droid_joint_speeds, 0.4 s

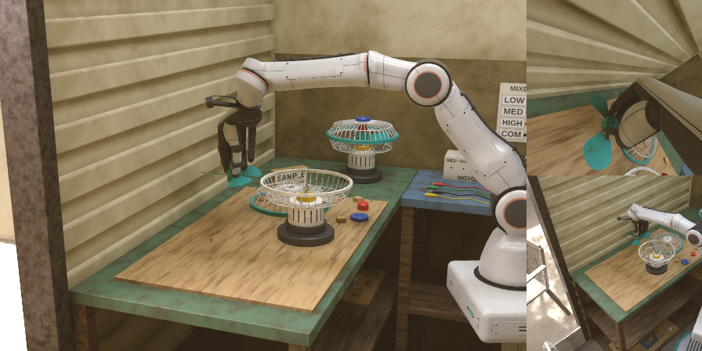R joints 15 32 64 -55 77 43, 735 -283 1020, 0 -1 -100, 33 -94 0, 28, tips 22 40 177, 30 88 178, 6 91 178, -18 84 173, -39 87 155. Torso joints 412. Camera 665 1515 1490, -1 -96 -26, -100 1 0

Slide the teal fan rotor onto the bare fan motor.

[-0.02, -0.55, 0.37, 0.12, 0.01, -0.37, 0.90, 0.000, 0.000, 0.000, 0.000, 0.000, 0.000, 0.000, 0.000, 0.000, 0.000, 0.000, 0.000, 0.000, 0.000, 0.000, 0.000]
